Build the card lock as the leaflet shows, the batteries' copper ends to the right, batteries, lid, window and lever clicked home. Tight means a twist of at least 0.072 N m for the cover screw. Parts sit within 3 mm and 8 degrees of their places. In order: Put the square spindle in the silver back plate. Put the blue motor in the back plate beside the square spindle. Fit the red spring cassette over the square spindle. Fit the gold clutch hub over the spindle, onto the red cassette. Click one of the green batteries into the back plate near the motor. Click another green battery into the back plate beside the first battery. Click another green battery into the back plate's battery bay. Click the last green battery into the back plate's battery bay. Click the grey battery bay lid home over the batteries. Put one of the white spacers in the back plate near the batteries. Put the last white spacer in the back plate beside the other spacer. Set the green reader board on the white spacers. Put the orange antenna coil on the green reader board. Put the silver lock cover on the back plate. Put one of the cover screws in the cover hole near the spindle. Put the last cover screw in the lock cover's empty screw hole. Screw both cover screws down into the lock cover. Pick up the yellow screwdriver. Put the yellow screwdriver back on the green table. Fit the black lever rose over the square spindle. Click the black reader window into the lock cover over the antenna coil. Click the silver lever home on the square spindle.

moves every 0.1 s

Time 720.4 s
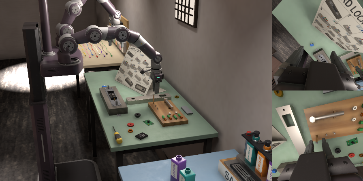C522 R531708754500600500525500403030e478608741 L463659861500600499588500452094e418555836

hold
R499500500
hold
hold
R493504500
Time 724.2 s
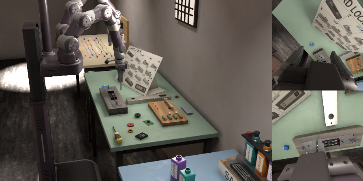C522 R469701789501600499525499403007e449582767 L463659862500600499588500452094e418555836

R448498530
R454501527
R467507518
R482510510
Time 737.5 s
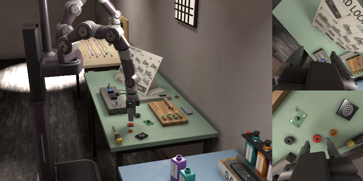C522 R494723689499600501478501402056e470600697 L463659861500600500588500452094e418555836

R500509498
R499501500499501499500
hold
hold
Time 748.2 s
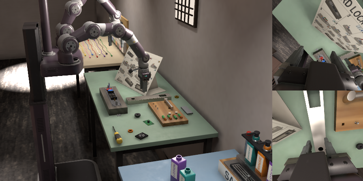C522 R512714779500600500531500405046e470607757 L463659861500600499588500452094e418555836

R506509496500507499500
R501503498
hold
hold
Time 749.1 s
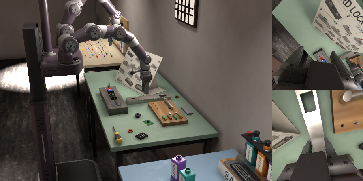C522 R515717778501600500522500402046e473611757 L464659862500600500588499452094e420555837

B536500500
B545500500
B552500500
B556501500
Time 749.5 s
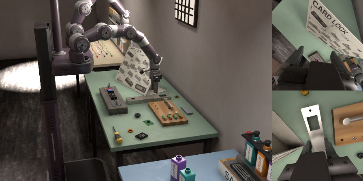C522 R534718783500600500522500402046e490611761 L482659866500600499588500452094e437555841

B557501500
B555500500
B551500500
B544500500
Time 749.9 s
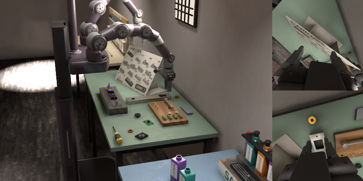C522 R556718789500600500522500402046e513610767 L505659873500600499588500452094e460555847

B535500500
B524500500
B512500500
hold
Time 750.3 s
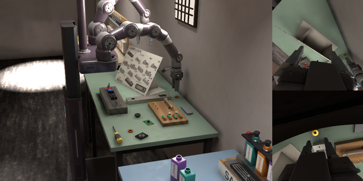C522 R567718792500600500522500402046e523610770 L516659875500600499588500452094e470554849

hold
hold
hold
hold
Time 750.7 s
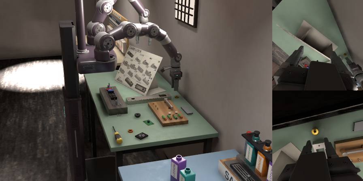C522 R566717792500600500522500402046e523610770 L514659875500600500588499452094e470555850

hold
hold
hold
R501503502500490500500
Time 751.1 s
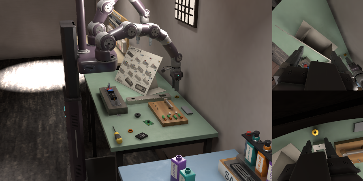C522 R567718792500600500522500402046e523610770 L516659875500600499588500452094e470555850

R506510504500480500500
R508517506500475500500
R507522506500476499500
R503525503500484499500
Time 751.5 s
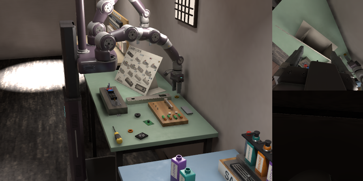C522 R570725794500600500552500415046e524620771 L516659875500600499588500452094e470555850

R500525500
R499520499
R499513499 L499499499
R499506499
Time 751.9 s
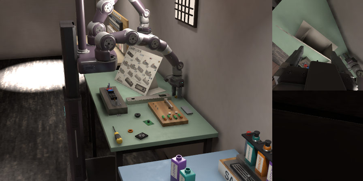C522 R570733795500600500557500417046e524630771 L515659875500600499588500452094e470555850

R499501499500500500500
hold
hold
R499499500500500500460
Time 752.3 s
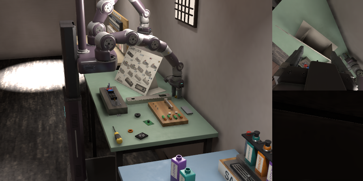C522 R570734795500600500557500418046e524630771 L515659875500600499588500452094e470555850

R499499500500500500460
R499499499500500500463
hold
R499497499
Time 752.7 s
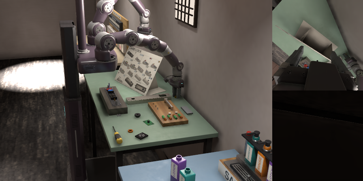C522 R570734795500600500557500418030e524630771 L515659875500600499588500452094e470555850

R498487499500498500500
R494474500500496500500
R482461500500492500500
R467454501500487500500
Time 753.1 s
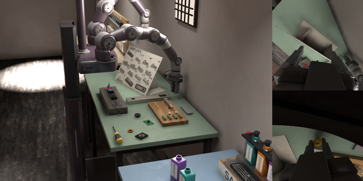C522 R565722795501600500563499423030e523618772 L516659875500600499588500452094e470555850

R454454501500484500500
R445458501500482501500
R440462502499480502500
R439464503499478502500
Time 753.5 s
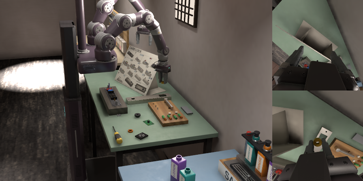C522 R542705796501600500582499443030e513592774 L515659875500600499588500452094e470555850

R438467508499477501500
R438470513500477501500
R439474522500477501500
R441478530500477501500
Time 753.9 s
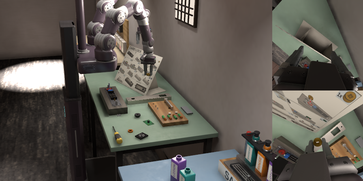C522 R517694803502600500596499473030e497576778 L515659875500600499588500452094e470555850

R445485539500477501500
R449491546500478501500
R454497553500479501500
R458501555500480501500
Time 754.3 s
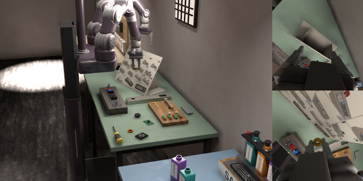C522 R497691823501600499600499504030e482574788 L515659875500600499588500452094e471555850

R462506553501482501500
R466509548501485501500
R475513535501489501500
R485514520501493501500
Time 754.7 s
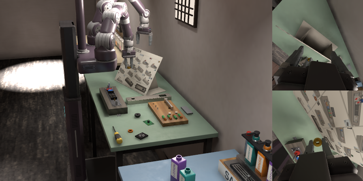C522 R485695840500600499597500523030e473582799 L515659875500600499588500452094e470555850

R493509508
R498503502501499500500
R499500499
hold
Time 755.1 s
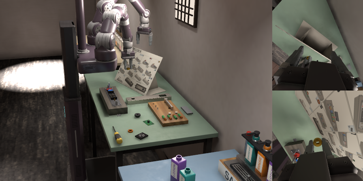C522 R484697841500600500597500525030e473585801 L515659875500600499588500452094e470555850

hold
hold
B497498500
B489492500
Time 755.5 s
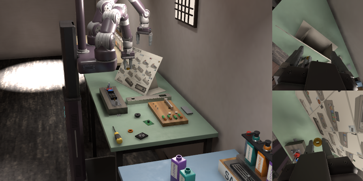C522 R484697841500600500597500525030e472585800 L515659875500600499588500452094e470555849

B478484501
B468476501
B459469501
B453465501
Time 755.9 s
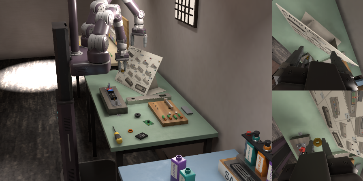C522 R472697826500600500597500525030e462584788 L503659860500600499588500452094e460554837

B450463502
B451464502
B455467502
B462472501
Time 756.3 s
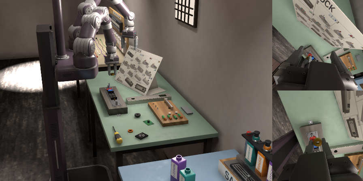C522 R457697809500600500597500526030e446585769 L488659843500600500588500453094e444555818

B471478501
B482486500
B492495500
hold
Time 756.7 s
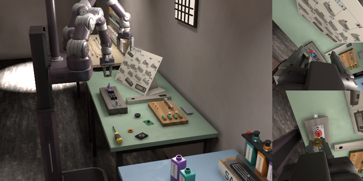C522 R450697800500600500597499526030e439585760 L481658834500600500588500453094e437555809

hold
hold
hold
hold
